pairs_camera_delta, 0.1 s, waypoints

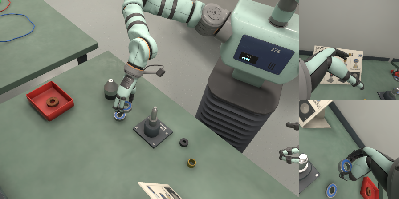R -82 21 846, -9 65 75, -57 59 -58, 40, tips 13 13 104, 20 65 105, 5 66 105. L 314 90 564, -79 2 62, 50 -57 65, 81, tips 13 10 103, 18 -89 104, 3 -89 105. Base. Camera 806, 8 -65 -75

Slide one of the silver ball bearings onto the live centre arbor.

R: position x=+46 y=-10 z=-17 rotation rx=+0.2 ry=-1.8 rz=-3.0 grip=-15 thumb thumb_x=+1 thumb_y=+25 thumb_z=-6 index index_x=-1 index_y=-11 index_z=-2 middle middle_x=+0 middle_y=-12 middle_z=-3 | L: position x=+0 y=+1 z=+0 rotation rx=+0.0 ry=-0.1 rz=+0.0 | base forward=+0 left=+0 turn_left=+0.0
